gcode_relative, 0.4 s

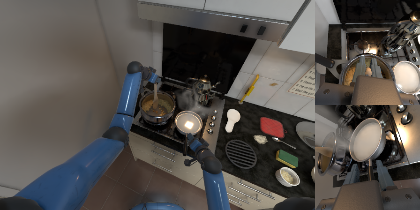R 463 -197 200, 82 8 -57, -32 -76 -56, 42. L 765 2 366, 54 -45 -71, -64 -77 0, 14. Base. Head 0 50. Camera 108 0 911, 64 0 -77, 0 -100 0

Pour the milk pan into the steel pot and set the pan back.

T2 G91 G1 X-10.8 Y33.1 Z0.1 A0.0 B0.0 C0.0 S0.2
